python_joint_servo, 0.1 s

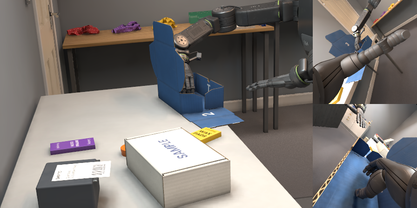R joints 86 24 -99 69 133 -50 -66, 571 -5 824, 0 17 -99, -1 99 17, 48, tips 12 9 105, 17 70 105, 3 70 105, -10 70 102, -23 72 91. L joints 61 102 -83 136 114 -21 -42, 362 260 852, 19 -23 -95, -61 74 -30, 81, tips 103 -1 27, 23 -121 81, 4 -129 86, -15 -122 82, -34 -103 72. Torso joints 609. Base. Camera 829 1513 1270, -9 -95 -29, -99 11 -7
right.servo_j([1.494, 0.425, -1.736, 1.198, 2.329, -0.880, -1.153])
right.gripper.move(0.048)
right.move_thumb(0.012, 0.009, 0.105)
right.move_index(0.017, 0.070, 0.105)
right.move_middle(0.003, 0.070, 0.105)
right.move_ring(-0.010, 0.070, 0.102)
right.move_little(-0.023, 0.072, 0.091)
left.servo_j([1.071, 1.788, -1.444, 2.372, 1.990, -0.374, -0.733])
left.gripper.move(0.081)
left.move_thumb(0.103, -0.001, 0.027)
left.move_index(0.023, -0.121, 0.081)
left.move_middle(0.004, -0.129, 0.086)
left.move_ring(-0.015, -0.122, 0.082)
left.move_little(-0.034, -0.103, 0.072)
torso.move(0.609)
base.move(0.000, 0.000, 0.000)

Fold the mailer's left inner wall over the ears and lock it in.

right.servo_j([1.464, 0.413, -1.731, 1.171, 2.322, -0.874, -1.177])
right.move_thumb(0.013, 0.008, 0.104)
right.move_index(0.017, 0.069, 0.105)
left.servo_j([1.077, 1.810, -1.615, 2.296, 2.107, -0.294, -0.964])
left.move_thumb(0.103, -0.001, 0.026)
left.move_index(0.023, -0.122, 0.080)
left.move_ring(-0.015, -0.121, 0.082)
